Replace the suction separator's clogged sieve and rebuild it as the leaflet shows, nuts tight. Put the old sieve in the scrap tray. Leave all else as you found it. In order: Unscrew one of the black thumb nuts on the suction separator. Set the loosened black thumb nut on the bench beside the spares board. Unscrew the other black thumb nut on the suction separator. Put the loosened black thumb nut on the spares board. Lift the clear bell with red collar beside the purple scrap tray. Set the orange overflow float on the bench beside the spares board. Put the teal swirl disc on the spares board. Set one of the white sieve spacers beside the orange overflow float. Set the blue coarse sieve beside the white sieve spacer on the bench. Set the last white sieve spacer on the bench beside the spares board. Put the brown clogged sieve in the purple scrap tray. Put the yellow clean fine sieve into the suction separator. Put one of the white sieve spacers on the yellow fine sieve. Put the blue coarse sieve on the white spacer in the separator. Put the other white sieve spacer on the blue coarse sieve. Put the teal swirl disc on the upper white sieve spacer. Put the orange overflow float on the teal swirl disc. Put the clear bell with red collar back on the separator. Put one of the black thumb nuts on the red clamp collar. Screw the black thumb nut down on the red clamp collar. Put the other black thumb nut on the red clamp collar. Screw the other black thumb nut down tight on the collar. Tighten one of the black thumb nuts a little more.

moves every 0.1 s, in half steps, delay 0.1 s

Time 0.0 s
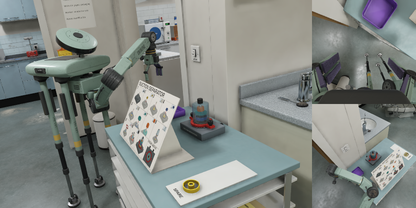C518 R487585637500600500442500418120e435567577

hold
R500496500
R500488500e500488500
R500478500e500476500
R500468500e500466500
R500458500e501460502
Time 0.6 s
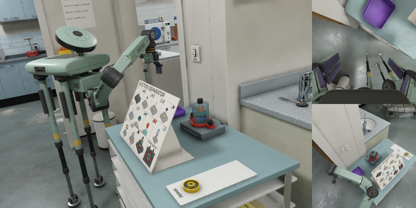C518 R487580637500600500442500418120e435562578

R500448500e501454504
R500454500e499458503
R500460500e500460500
R500460500e502460499
R500460500e500458500
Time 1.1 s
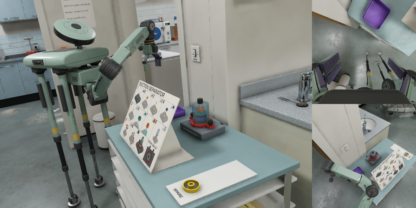C518 R487569637500600500442500418120e435553578

R500460500e500458500
R500458500e500458500
R500458500e500458500
R500458500e500458500
R500458500e500458500
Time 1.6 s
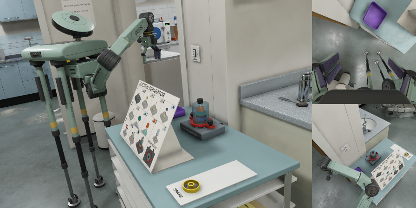C518 R487557637500600500442500418120e435541578

R500458500e500458500
R500458500e500458500
R500458500e500458500
R500460500e500460500
R500462500e500460500
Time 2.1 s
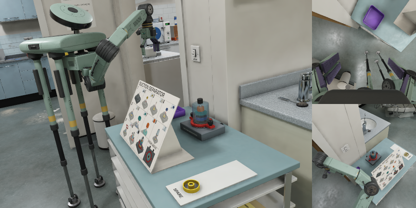C518 R487545637500600500442500418120e435530578

R500462500e500460500
R500466500e501462497
R500474500e499468496
R500488500e501482497
R500496500
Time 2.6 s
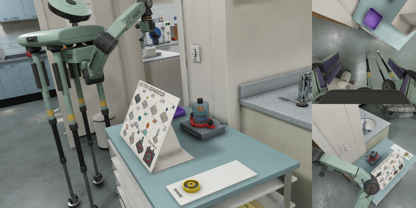C518 R487537637500600500442500418120e435519577

hold
hold
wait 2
B500499500
B501496502
B502492504
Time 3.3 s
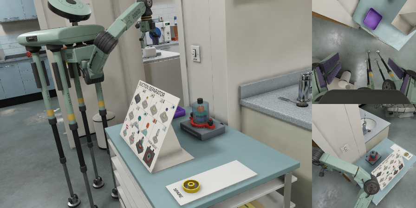C518 R487537637500600500442500418120e435519577

B502487507
B503483509
B504479511
B504475512
B505471514
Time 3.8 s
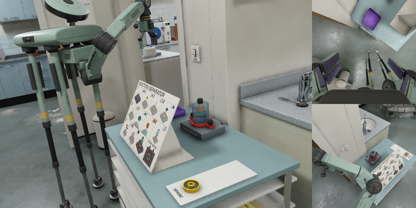C518 R485537634500600500445500417120e434519571

B506468516
B507465518
B507463519
B507461519
B508459521
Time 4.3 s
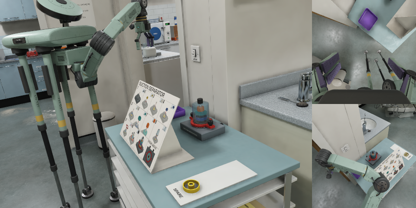C518 R480537626500600500450500414120e434519562

B508458521
B508458522
B508456522
B509456522
B509457522
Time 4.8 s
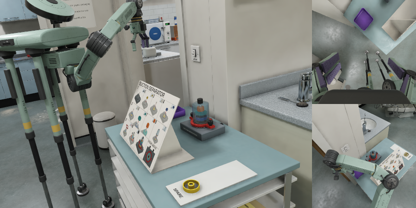C518 R474537616500600500457500410120e433519548

B508458522
B507460520
B507462519
B507463518
B506467517
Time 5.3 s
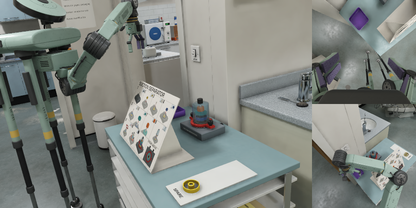C518 R469537605500600500464500407120e434519533

B506470516
B505473514
B504476512
B503480509
B503484508
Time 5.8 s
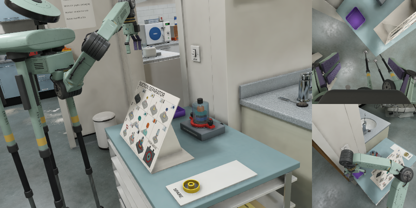C518 R466537596500600500470500405120e435519524

B502489506
B501494503
B501498501
B501498502
B502494504
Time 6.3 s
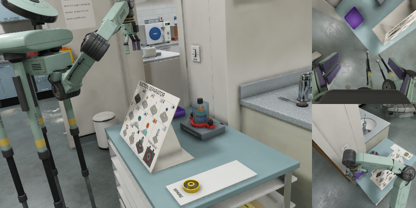C518 R465537594500600500471500404120e435519520

B504490506
B506486508
B507483510
B508479513
B510476515
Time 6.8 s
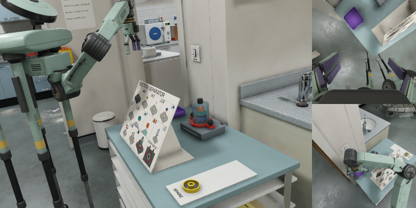C518 R466537591500600500474500404120e437519517

B511473516
B513470518
B514467520
B515465522
B515463523
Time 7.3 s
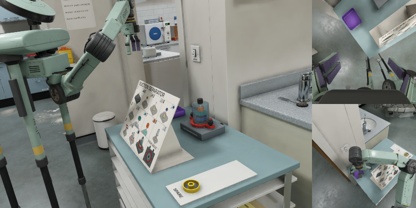C518 R467537583500600500481500402120e445519506

B516461525
B517460525
B518458526
B519457527
B519457527
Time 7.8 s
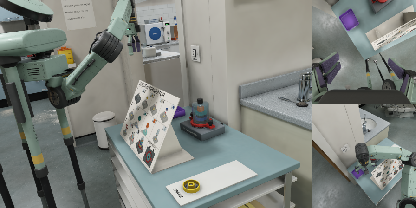C518 R469537575500600500489500401120e453519497

B519456528
B518456527
B519456527
B519457527
B518458527
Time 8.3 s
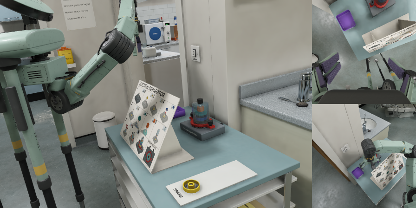C518 R473537563500600500501500400120e467519483

B517459525
B516462524
B516463523
B515465522
B514467520
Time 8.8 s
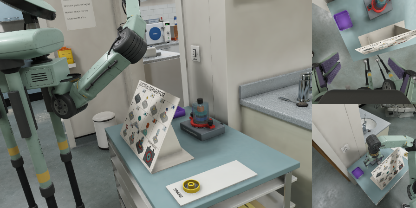C518 R477537555500600500509500400120e477519476

B512470519
B511473517
B510477514
B508480512
B507483510
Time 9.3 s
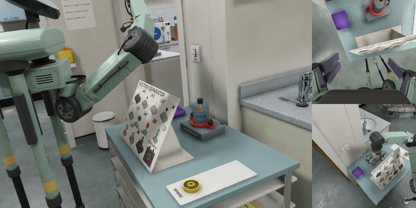C518 R481537549500600500516500401120e486519470

B506487509
B504491506
B502494504
hold
hold
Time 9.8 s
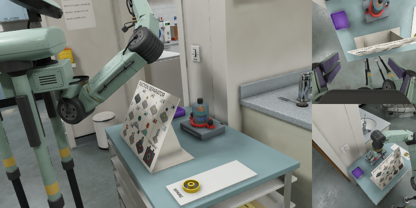C518 R483537546500600500519500402120e490519467

hold
R514514493500520500460
R530526484500542500460
R545536479500566500460
R556542477500586500460
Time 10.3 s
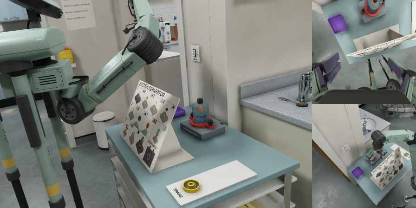C518 R485540545500600500504500400117e489519464

R557540475500594500460e496510464
R552538477500596500460e502516472
R549538480500596500460e503518476
R547534480500596498460e501512478
R547532480500598498500e504516480
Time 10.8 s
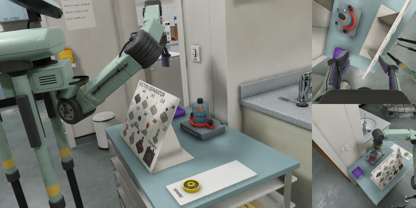C518 R502552538499600500420499440071e488522454

R547532484500596500500e498506483
R545534483500598500500e503514486
R545530483500598498500e501512486
R545530483500600498500e507520487
R543530483500598500500e504514491
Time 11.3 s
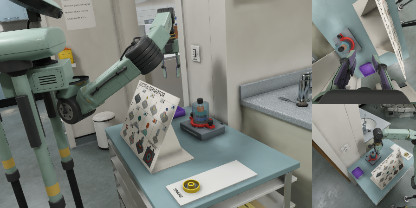C518 R513560534500600500402500519044e488525451

R543534483500598500500e500506490
R545532483500598498500e504514491
R547532482500600498500e504512493
R547534482500600500500e505516495
R547534482500598500500e507518495
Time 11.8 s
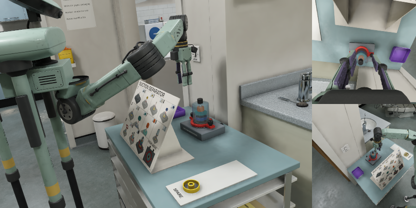C518 R525568529500600500457500590044e490528448

R547538482500598500500e505512497
R552538479500598500500e500502498
R554538477500598498500e509518498
R558542476498596498500e515528499
R559544474498588500500e512522503
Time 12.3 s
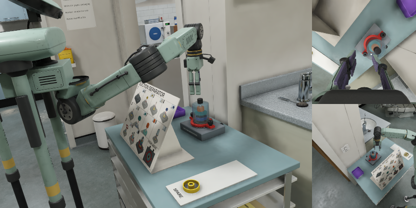C518 R539578523500600500547500588044e491532448

R550536478500558500500
R536526483500532498500
R518512492
hold
hold
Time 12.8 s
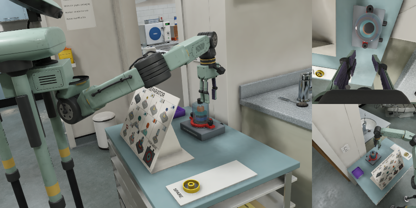C518 R550587518500600500583500556044e494537448

hold
R500500500500500500500
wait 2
R500514502500508500491
R499530504500516500500
R498550508500526500500
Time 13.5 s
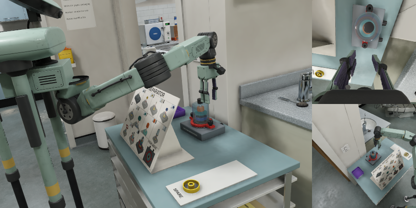C518 R550589518500600500585500553043e494537448

R498560510500532500500
R498564510500534500500
R499562506500532500500
R499560504500532500500
R500558502500530500500
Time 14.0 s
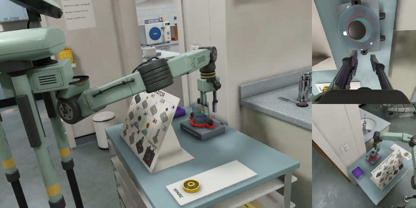C518 R550604520500600500596500529035e496542448

R500546500500524498500
R500532498500518498500
R500516498
hold
hold
